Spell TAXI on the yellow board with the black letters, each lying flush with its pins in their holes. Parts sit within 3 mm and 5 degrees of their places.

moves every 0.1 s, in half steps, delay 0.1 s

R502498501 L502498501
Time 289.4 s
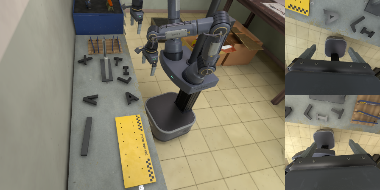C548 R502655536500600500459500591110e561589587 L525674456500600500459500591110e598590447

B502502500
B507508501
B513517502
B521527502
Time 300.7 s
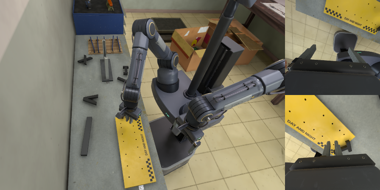C548 R501711386500600500422500563028e512603447 L560674340500600500455500589110e630591365

R496500542500570500500
R496498542500568500500
R496498542500568500500
R495500540500568500500
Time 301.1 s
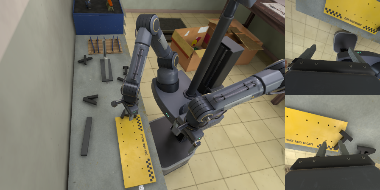C548 R500711393500600500457500590040e516600449 L560674340500600500455500589110e630591365

R497504540500568500500
R498510539500562500500
R498518534500554500500
R497524527500542500500
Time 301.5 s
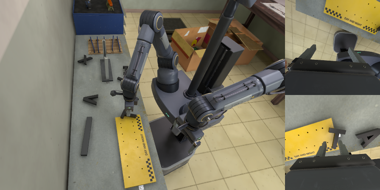C548 R499712401500600500503500600040e519597451 L560674340500600500455500589110e630591365

R499528517500526500500
R500526509500512500500
hold
R501504503
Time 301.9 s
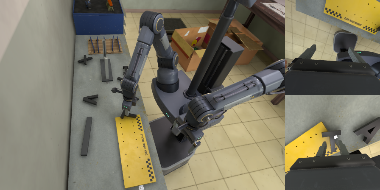C548 R499718405500600500524500597040e519598449 L560674340500600500455500589110e630591365

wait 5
R501498503
hold
hold
R500504500481502498500
R502510496464502497500
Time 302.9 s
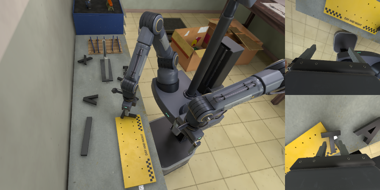C548 R499718405500600499524501597040e518598451 L560674340500600500455500589110e630591365

R502516501464500497500
R502522501477500498500
R503526499487500499500
R502526501496500500460
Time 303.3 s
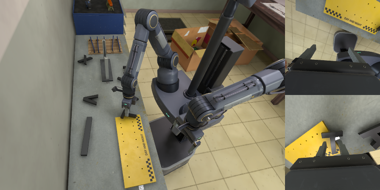C548 R499722405502598479525520595040e513599457 L560674340500600500455500589110e630591365

R502516501
R501508503
hold
hold
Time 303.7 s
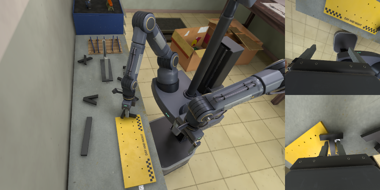C548 R499726404502597477525522594018e510601455 L560674340500600500455500589110e630591365

hold
hold
hold
R501476498
R502452490502498501500
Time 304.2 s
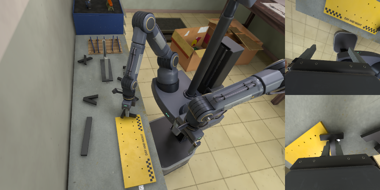C548 R499724404502597477525522594017e511600456 L560674340500600500455500589110e630591365

R507434466506494501500
R509434441512490503500
R512452414515486505500e524502447
R516476400515484505500
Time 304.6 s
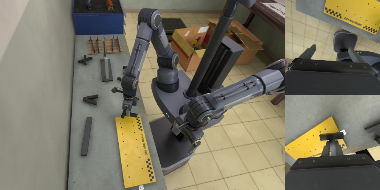C548 R500713396502599483520516597017e517597456 L560674340500600500455500589110e630591365

R517492394516482503500
R516496391514480502500
R516500391514480504500
R515500393514482504500
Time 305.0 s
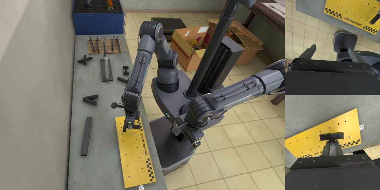C548 R503711370501600496505504600017e520606433 L560674340500600500455500589110e630591365

R517498389508482501500
R516498387502482501500
R513498388497482501500
R515500388497482501500
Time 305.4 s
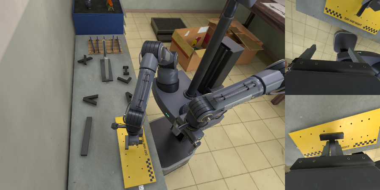C548 R507711347500600501492499600017e523620416 L560674340500600500455500589110e630591365

R513508396497484501500
R512520405497486501500
R508534427497490501500
R506544452497492501500
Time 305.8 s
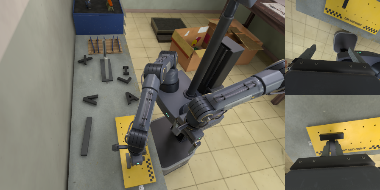C548 R509716327500600501482499598017e528641402 L560674340500600500455500589110e630591365

R502542475
R500530489
R501518498500500500500
hold
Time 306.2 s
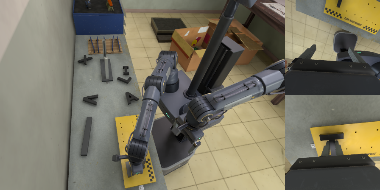C548 R510723323500600500480500598017e529650399 L560674340500600500455500589110e630591365

hold
hold
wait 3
R500496504
hold
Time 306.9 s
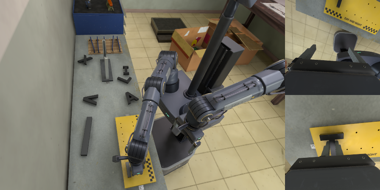C548 R510723323500600500480500598017e529651398 L560674340500600500455500589110e630591365

hold
hold
R501502503
R502504501501500503500
R502504501
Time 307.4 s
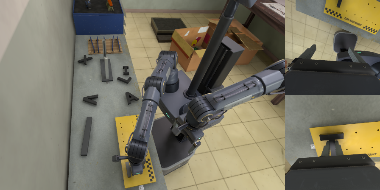C548 R510724323500600500480500598017e529652398 L560674340500600500455500589110e630591365

R502502501
R501504503
R501510503
R501514503
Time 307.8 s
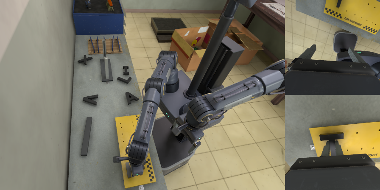C548 R510725323499600501480499598017e530653398 L560674340500600500455500589110e630591365

R500518504
R500522504
R500524504502500501500
hold
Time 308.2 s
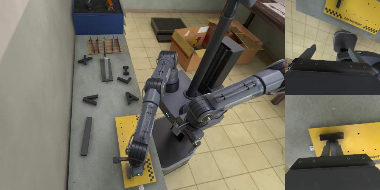C548 R510727323499600500479500598017e529655398 L560674340500600500455500589110e630591365

R500518504
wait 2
R500510504502500501516
R500502504
R500500504
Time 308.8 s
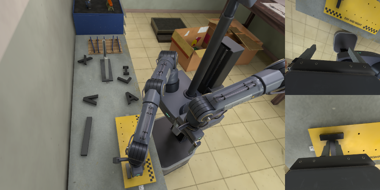C548 R510727323499600500479499598017e530655398 L560674340500600500455500589110e630591365

hold
hold
hold
hold
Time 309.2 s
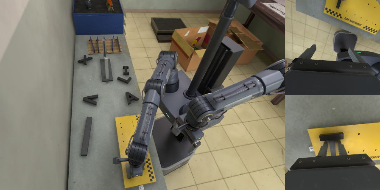C548 R510727323499600501479499598033e530655397 L560674340500600500455500589110e630591365

hold
R501474507498500499500
R501450513497500497540
R498428534498496499540
R496428562500494500540
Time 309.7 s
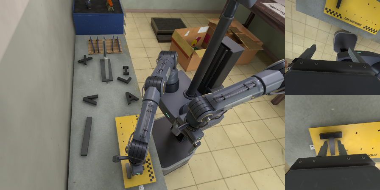C548 R510721325500600500479500598033e528644401 L560674340500600500455500589110e630591365

R493444589500492500540
R491466608500490500540
R491488619501490498540
R492496621501490498531e470422583
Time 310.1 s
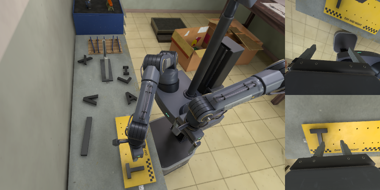C548 R508711343499600499473500596066e523620416 L560674340500600500455500589110e630591365

R492500621503488499500
R493500619502488501500
R492500621502490501500
R493500619501490498500
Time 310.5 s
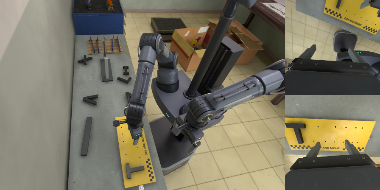C548 R506711367499600499466500594090e519606433 L560674340500600500455500589110e630591365

R491500619501488498500
R492500617502488501500
R492498617502490501500
R490498620500490500500
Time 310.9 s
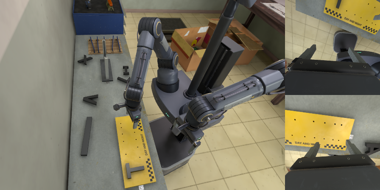C548 R504711391499600500458500591090e518598450 L560674340500600500455500589110e630591365

R491498619501490498500
R491500619503488499500
R490500616502488501500
R490500616500490500500
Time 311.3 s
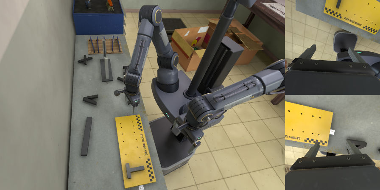C548 R502711415500600500451500587090e519593467 L560674340500600500455500589110e630591365

R492506615500490500500
R492514606502490501500
R495528585502492501500
R496540562500494500500
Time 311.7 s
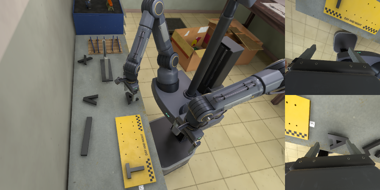C548 R499713438500600500445500583090e521592480 L560674340500600500455500589110e630591365

R497542536
R499534517
R502518505
R502506501
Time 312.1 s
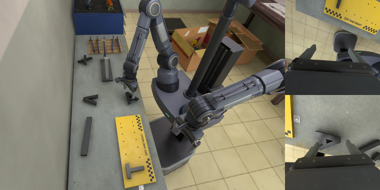C548 R499721445500600499443501582090e517594478 L560674340500600500455500589110e630591365

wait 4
R502500501
hold
R502500501
hold
R500500500
hold
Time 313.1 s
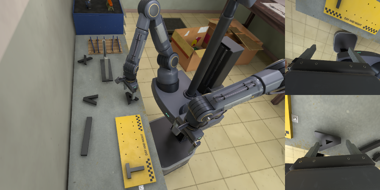C548 R499722444500600500443500582090e517594477 L560674340500600500455500589110e630591365

R503506499
R506516496500502500500
R504524495
R503524499
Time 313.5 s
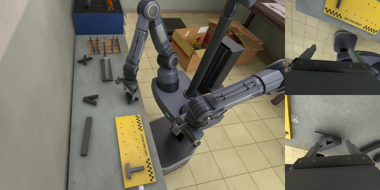C548 R499724444500600500444500583090e514595474 L560674340500600500455500589110e630591365

R502520501500500500469
R502510501
R500504500
hold
